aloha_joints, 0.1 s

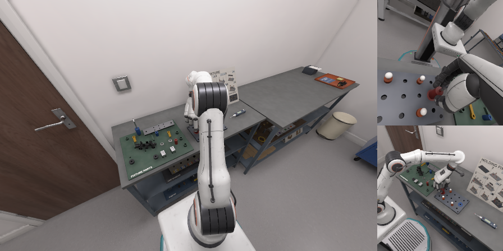R joints 24 34 78 -46 132 137, 504 -212 67, -1 -1 -100, -87 49 0, 16, tips 13 46 175, 34 81 177, 10 86 178, -15 61 80, -31 59 72. Torso joints 438. Base. Head -28 45. Camera 14 116 658, 63 -34 -70, -47 -88 0
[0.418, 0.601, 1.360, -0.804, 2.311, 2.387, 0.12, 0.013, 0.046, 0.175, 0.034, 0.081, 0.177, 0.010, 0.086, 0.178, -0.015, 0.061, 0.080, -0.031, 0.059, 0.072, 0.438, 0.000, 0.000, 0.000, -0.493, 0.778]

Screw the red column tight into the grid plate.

[0.496, 0.594, 1.368, -0.594, 2.256, 2.663, 0.01, 0.030, 0.070, 0.168, 0.031, 0.072, 0.173, 0.008, 0.071, 0.172, -0.015, 0.061, 0.079, -0.031, 0.060, 0.072, 0.438, 0.000, 0.000, 0.000, -0.492, 0.778]
